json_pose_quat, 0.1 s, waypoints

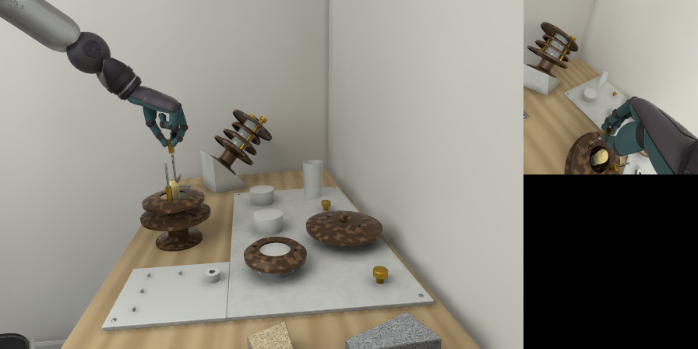R 409 402 1055, -1 16 -99, 81 58 9, 3, tips 15 36 124, 25 53 126, 6 54 124, -10 43 56, -22 41 51. Base. Camera 853 -296 1197, -29 91 -28, 95 29 -5
{"arm": {"position": [0.409, 0.402, 1.055], "rotation": [0.041, -0.454, -0.887, -0.071], "gripper": 0.003, "thumb": [0.015, 0.036, 0.124], "index": [0.025, 0.053, 0.126], "middle": [0.006, 0.054, 0.124], "ring": [-0.010, 0.043, 0.056], "little": [-0.022, 0.041, 0.051]}, "base": [0.000, 0.000, 0.000]}

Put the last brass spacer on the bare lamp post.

{"arm": {"position": [0.409, 0.403, 1.043], "rotation": [0.037, -0.456, -0.887, -0.067], "gripper": 0.000, "thumb": [0.019, 0.047, 0.121], "index": [0.022, 0.043, 0.122], "middle": [0.006, 0.051, 0.123], "little": [-0.021, 0.040, 0.052]}}
